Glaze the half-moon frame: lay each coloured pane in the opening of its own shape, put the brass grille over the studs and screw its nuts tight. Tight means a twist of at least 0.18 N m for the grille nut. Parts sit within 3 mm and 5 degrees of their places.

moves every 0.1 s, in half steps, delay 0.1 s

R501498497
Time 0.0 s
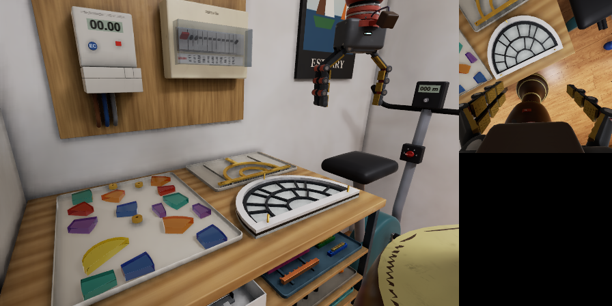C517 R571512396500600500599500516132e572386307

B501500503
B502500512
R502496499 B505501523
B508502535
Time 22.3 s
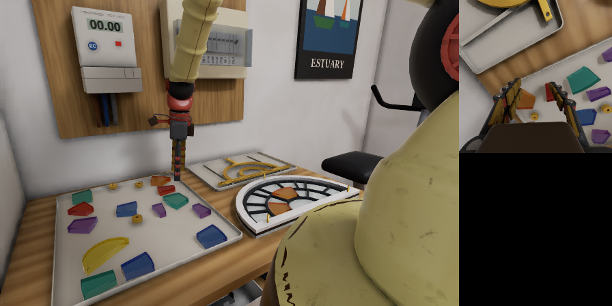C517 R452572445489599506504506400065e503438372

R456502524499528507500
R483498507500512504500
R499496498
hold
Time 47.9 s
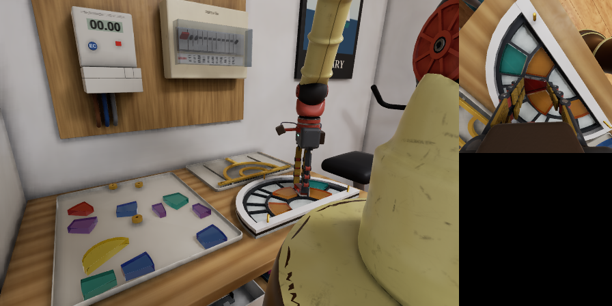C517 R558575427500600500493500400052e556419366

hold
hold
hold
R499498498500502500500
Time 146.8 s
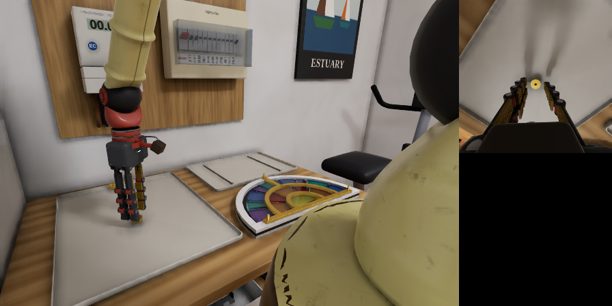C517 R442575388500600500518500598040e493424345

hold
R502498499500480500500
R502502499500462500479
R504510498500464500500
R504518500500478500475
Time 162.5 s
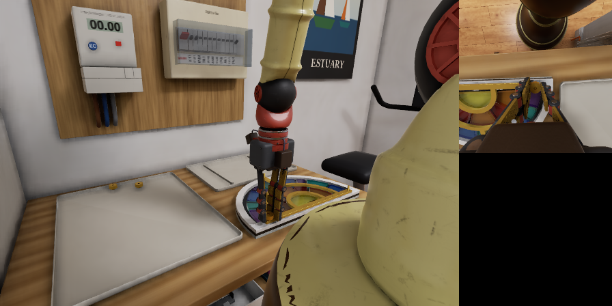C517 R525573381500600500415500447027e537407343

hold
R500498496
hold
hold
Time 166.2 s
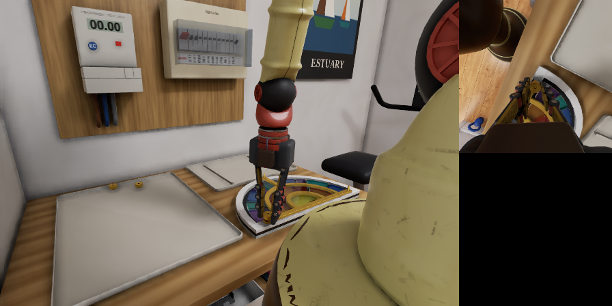C517 R525573381500600500411500547023e537407343

R501498497500544500504
R501498497500590500500
R501498497500612500500
R501498497500612500500
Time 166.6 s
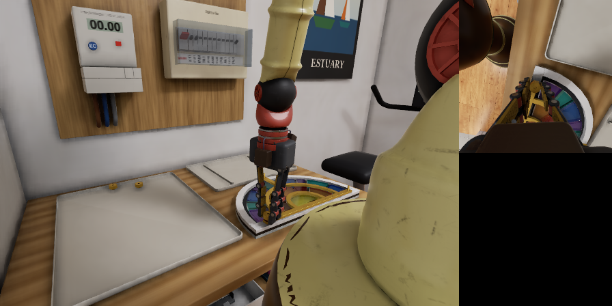C517 R525573381500600500437500578023e537407343

R501496497500612500500
R501496497500612500500
R500496496500612500500
R500496496500612500500
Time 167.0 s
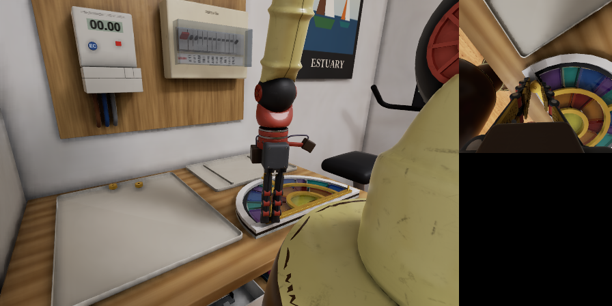C517 R525573381500600500513500599023e537407343

R500496496500612500500
R500496496500612500500
R498496496500612500500
R499496498500612500500
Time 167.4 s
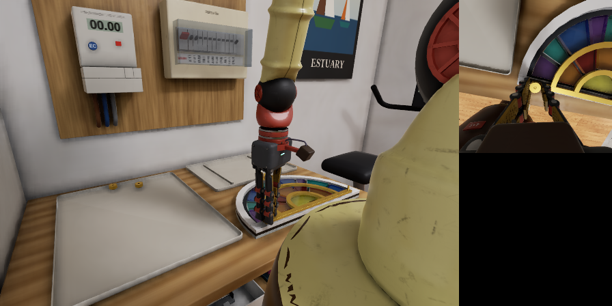C517 R525573381500600500586500551023e537407343

R499496498500610500500
R499496498500612500500
R499496498500612500500
R499496498502612499500
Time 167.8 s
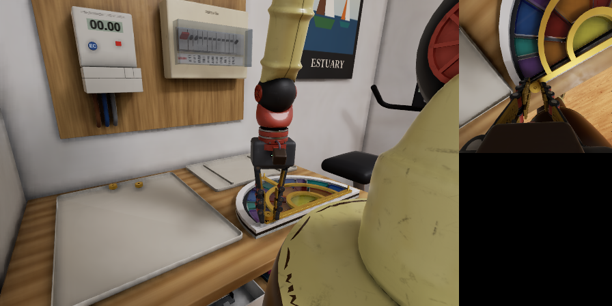C517 R525573381500600500596500474023e537407343

R499496498502612499500
R499496498500612500500
R499496498501612502500
R500496500501612502500
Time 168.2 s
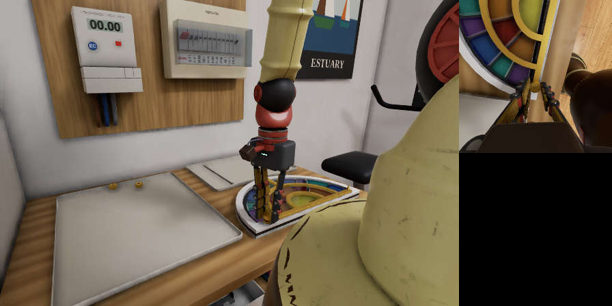C517 R525573380500600500548499412023e537407343

R500496500501612502500
R500496500502612499500
R500496500502612499500
R502496499503612501500
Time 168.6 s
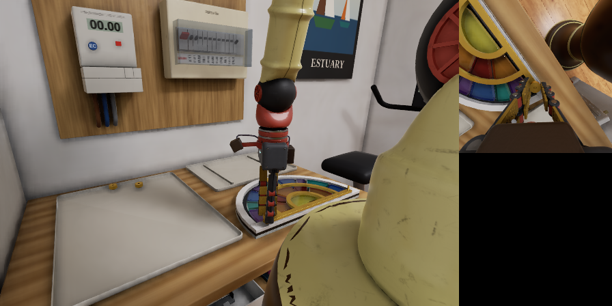C517 R525574381501600499470500405023e537407343

R502496499503612501500
R502496499502604499514
R502496499500566500509
R502496499500526500500
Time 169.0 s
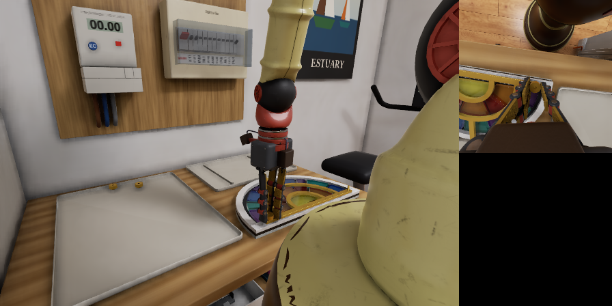C517 R525574381500600500418500443023e537407343

hold
hold
hold
hold
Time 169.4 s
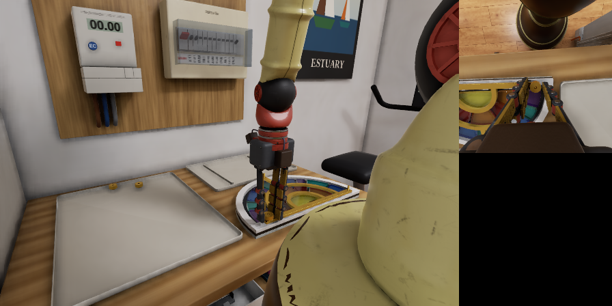C517 R525573381500600500415500447032e537407343

hold
hold
R501496497500456500500
R501496497500410500500
R501496497500390500500
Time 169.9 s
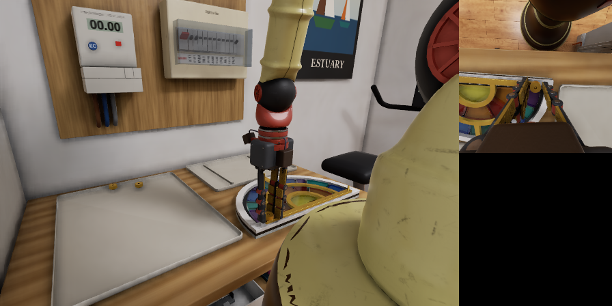C517 R525573381500600500435500424032e537407343

R501498497500388500500
R501498497500388500500
R501498497500388500500
R501496497500388500500
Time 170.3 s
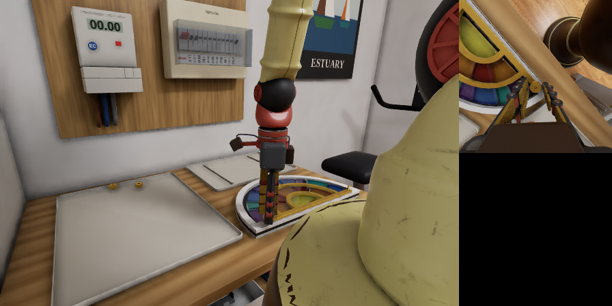C517 R525573381500600500510500401032e537407343

R501496497500388500500
R501496497500388500500
R501498497500388500500
R501498497500388500500
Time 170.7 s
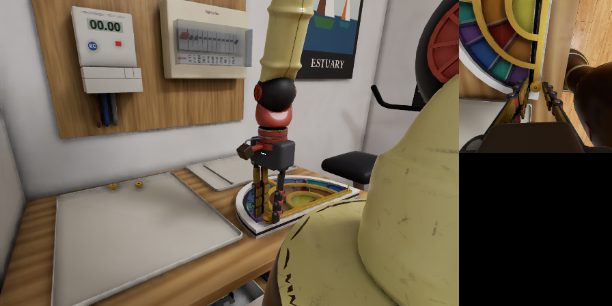C517 R525573381500600500585500447032e537407343

R501498497500388500500
R502498499500390500500
R502498499500390500500
R501496497500388500500
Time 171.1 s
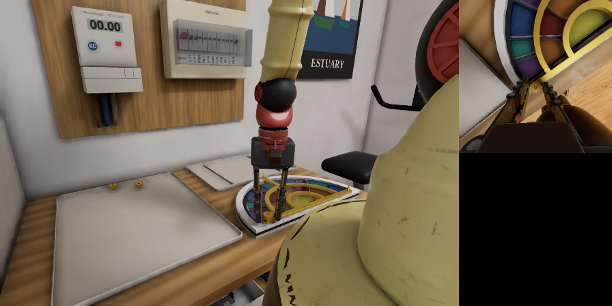C517 R525573381500600500599500514032e537407343

R501496497500388500500
R501496497500388500500
R501498497500388500500
R501498497502388499500
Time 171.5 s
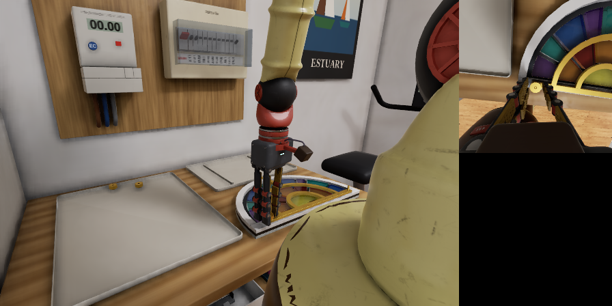C517 R525573381500600500550500587032e537407343

R501498497502388499500
R501496497500388500500
R499496498499388498500
R500498500500388500500
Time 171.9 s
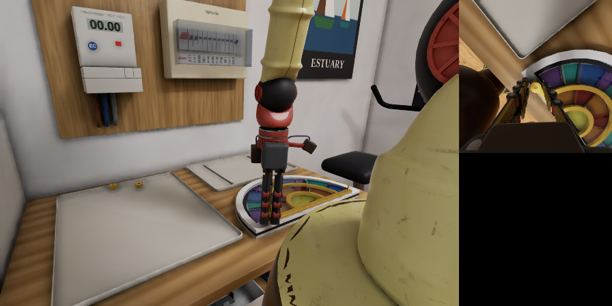C517 R525573381500600500472500596032e537407343

R501498497500388500484
R501496497500390500500
R501496497502396499500
R501498497500432500500
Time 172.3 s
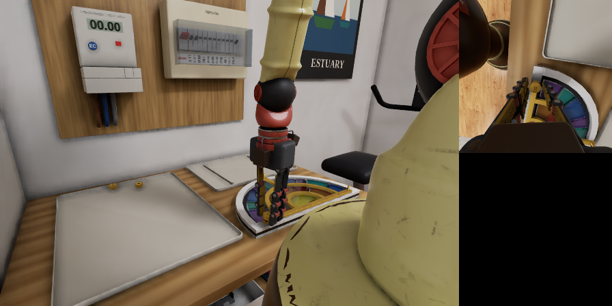C517 R525573381500600500414500551025e537407343

R501498497
hold
hold
hold
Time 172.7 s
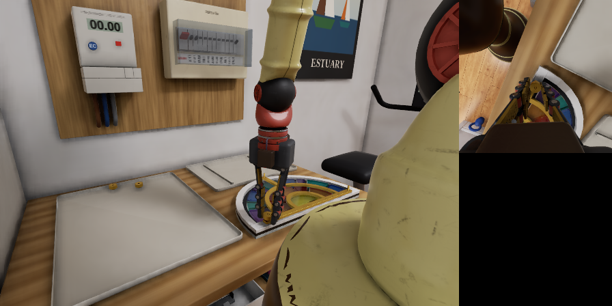C517 R525573381500600500412501547023e537407343

hold
R501496497503544501500
R501496497503590501500
R501496497500610500500
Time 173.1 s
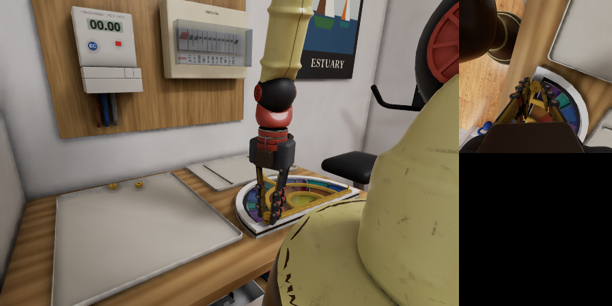C517 R525573381501600500437500578023e537407343

R501496497498612501500
R501496497501612502500
R501496497500612500500
R501496497500612500500
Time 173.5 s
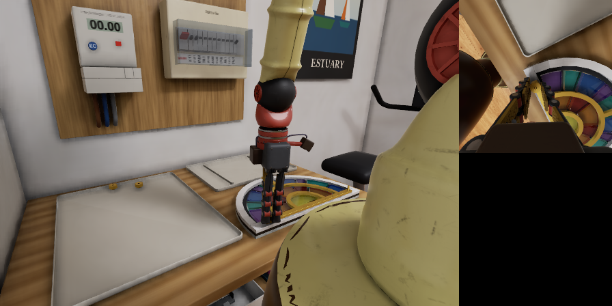C517 R525573381500600500513500599023e537407343

R501496497500612500500
R501496497500612500500
R501496497501612502500
R501496497501612502500
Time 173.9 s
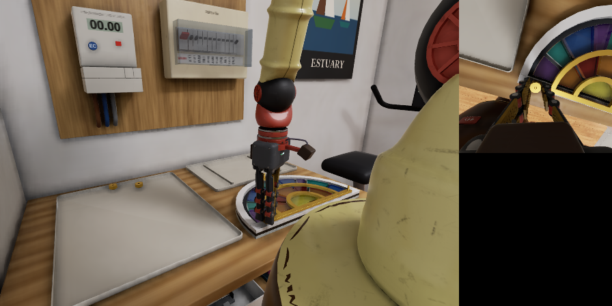C517 R525573381500600500580500560023e537407343

R501496497500612500500
R501496497500612500500
R501496497500612500500
R501496497500612500500
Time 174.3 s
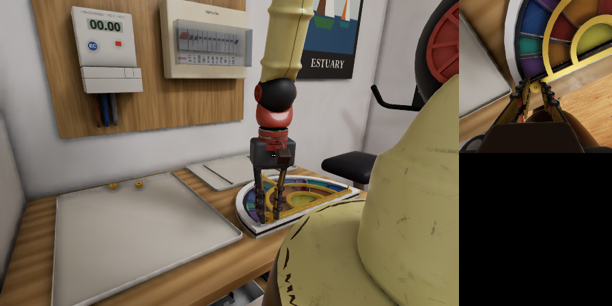C517 R525573381500600500599500483023e537407343

R501496497500612500500
R501496497500612500500
R501496497500612500500
R501496497500610500500
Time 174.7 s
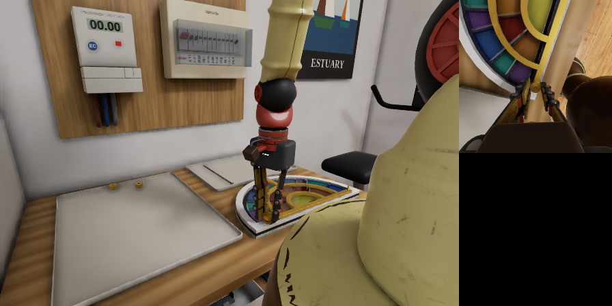C517 R525573381500600500556500417023e537407343

R501496497502612499500
R501496497502612499500
R501496497500612500500
R501496497501612502500
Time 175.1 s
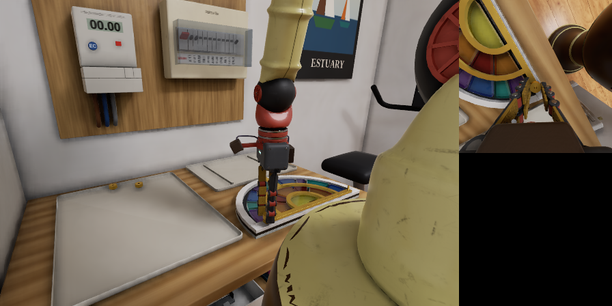C517 R525574381500600500479500402023e537407343

R501496497501612502500
R501496497500612500500
R501496497500604500515
R501496497500566500509
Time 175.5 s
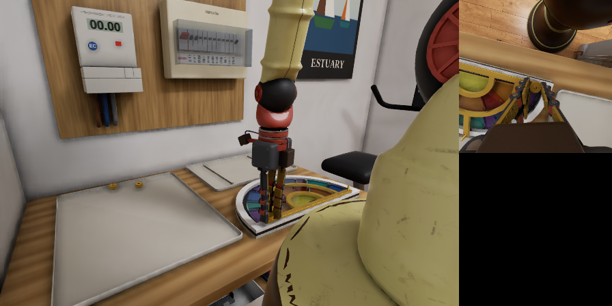C517 R525574381500600500418500443023e537407343

R501496497500526500500
hold
hold
hold
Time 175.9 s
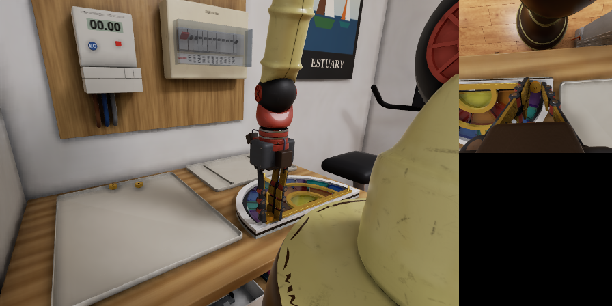C517 R525573381500600500415500447032e537407343

hold
hold
R499496498500454500500
R499496498500410500500
R501496497500388500500
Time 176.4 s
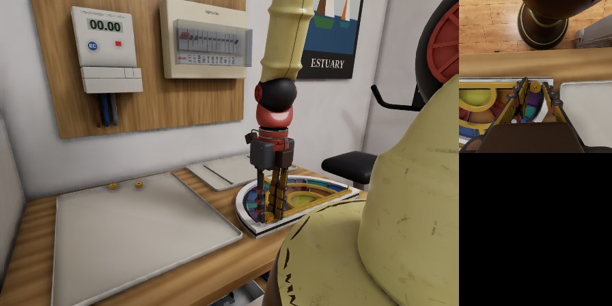C517 R525573381500600500429500430032e537407343

R501498497500386500500
R501498497500386500500
R502498499500386500500
R502496499500386500500
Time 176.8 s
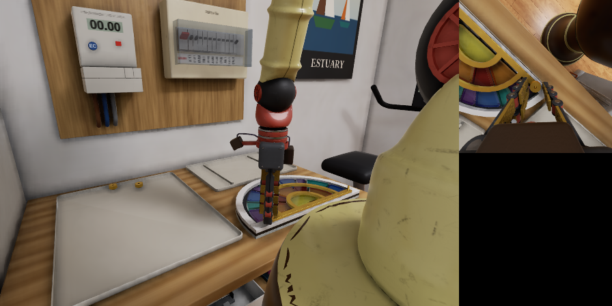C517 R525573381500600500512500401032e537407343

R501496497500386500500
R501496497500386500500
R501498497500386500500
R501498497500386500500
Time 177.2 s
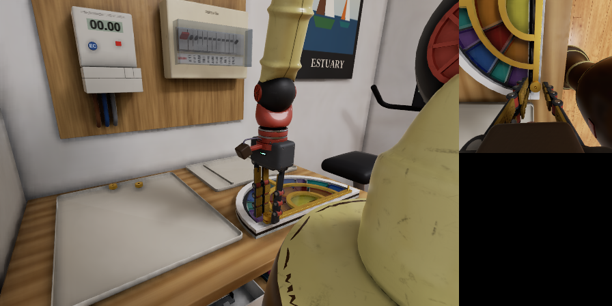C517 R525573381500600500581500441032e537407343

R501498497500386500500
R501496497500386500500
R501496497500386500500
R502496499500386500500
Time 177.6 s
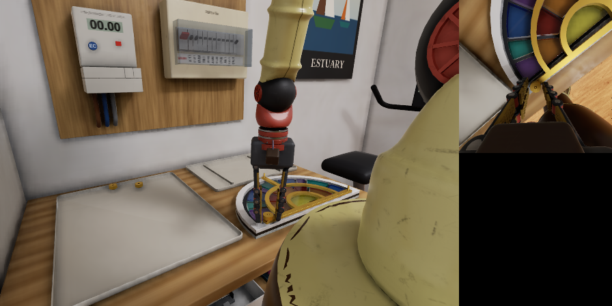C517 R525573380500600500600500509032e537407343

R500498500500386500500
R500498500500386500500
R501498497500386500500
R501496497500386500500
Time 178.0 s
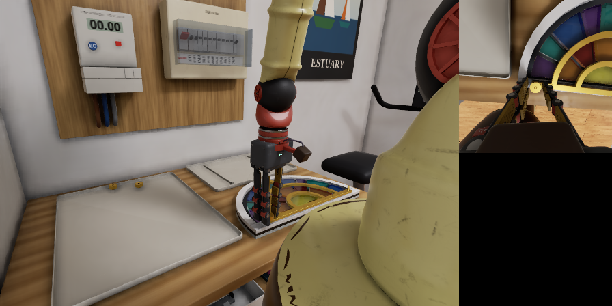C517 R525573381500600500561500579032e537407344

R501496497500384500500
R499496498502384499500
R501498497502386499500
R501498497500386500500
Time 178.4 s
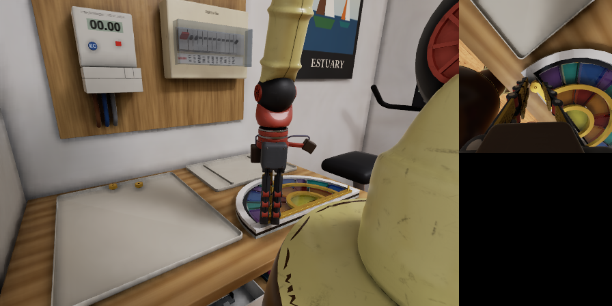C517 R525573381500600500483500598032e537407343

R502496499500386500500
R500496500500386500500
R501496497500386500468
R501498497500386500500
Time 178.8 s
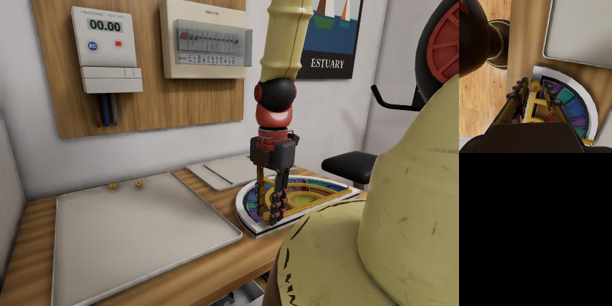C517 R525573381500600500416500554032e537407344

R501498497500394500500
R501496497500432500500
R501496497500474500500
R503496496500496500500
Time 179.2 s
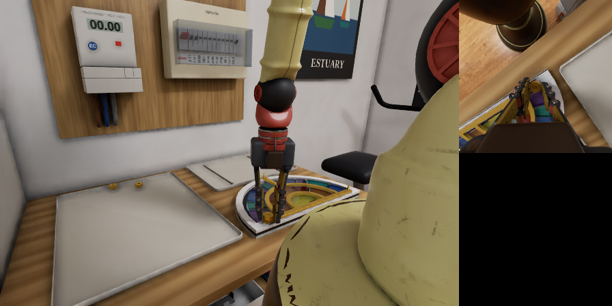C517 R525573381500600500400500496024e537407344

hold
hold
hold
R501496497500544500500
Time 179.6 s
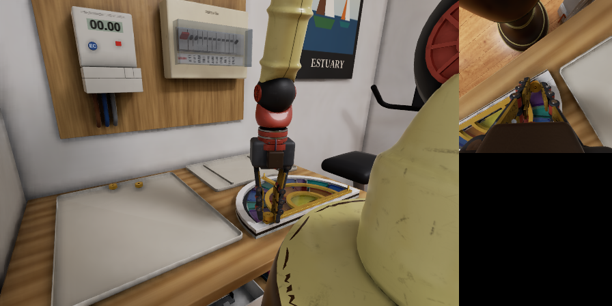C517 R525573381500600500400500496023e537407344

R503496496500588500500
R503496496500610500500
R501496497500610500500
R501496497500610500500
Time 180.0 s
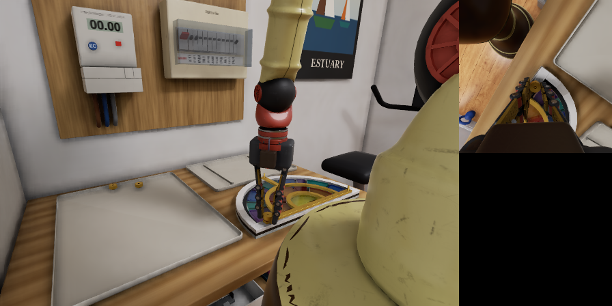C517 R525573381500600500420500561023e537407344

R501496497500610500500
R500496496500610500500
R500496496500608500500
R500496496500608500500
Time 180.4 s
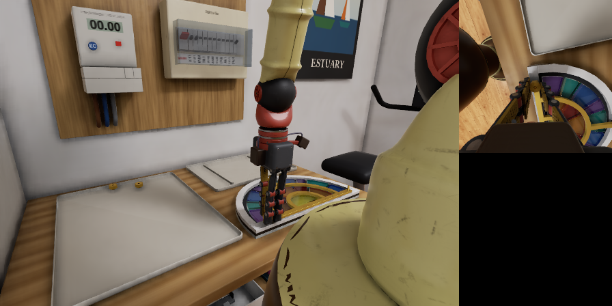C517 R525573381500600500477500597023e537407344

R500496496500610500500
R500496496500610500500
R498496496502610499500
R498496496502608499500
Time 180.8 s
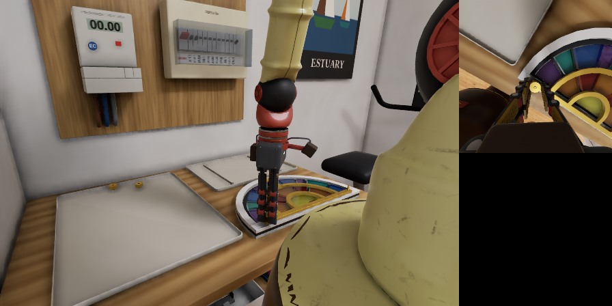C517 R525574381500600500553500585023e537407344

R499496498501608502500
R499496498501610502500
R499496498501610502500
R499496498501610502500
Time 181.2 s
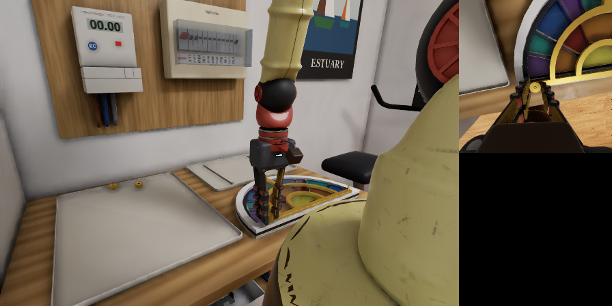C517 R525574381500600500597500523023e537407344

R499496498500608500500
R499496498500610500500
R499494498503610501500
R500494500503610501500
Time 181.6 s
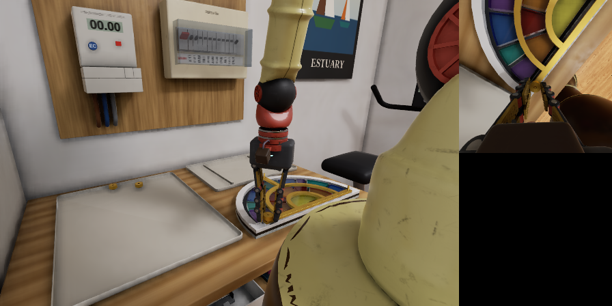C517 R525574380500600499585499448023e537407344

R500496500500610500500
R502496499500612500500
R502496499500614500500
R504496498502614499500
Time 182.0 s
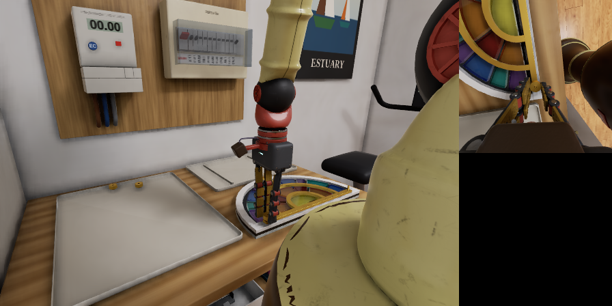C517 R525574381500600500525500403024e537407344

R502496499501612502500
R500496500501612502500
R502496499502604499515
R503496496502568499508
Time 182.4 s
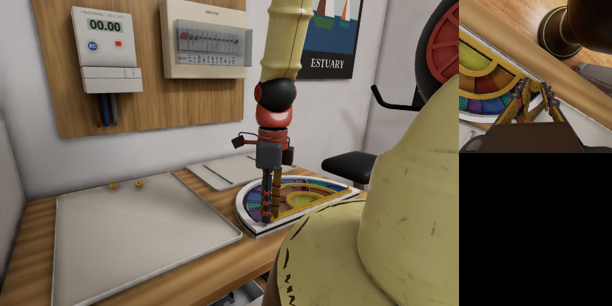C517 R525573381500600500448500414024e537407344

hold
R502496499500506500500
hold
hold
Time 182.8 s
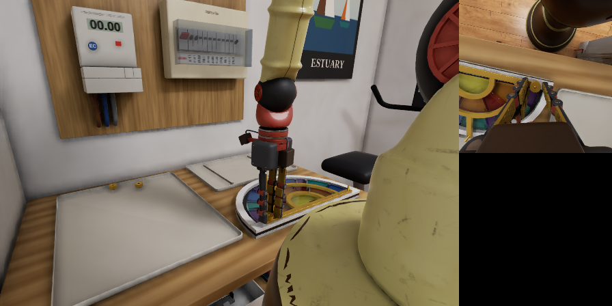C517 R525573381500600500432500427032e537407343

hold
hold
hold
R486480503501492502507
R467468511503480501500
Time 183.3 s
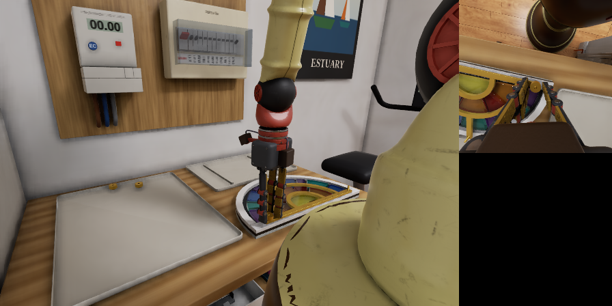C517 R524572381500600500433500426032e537406343

R435470526505456502500
R407486538508436502500
R387496547510424502500
R382500550512420501500
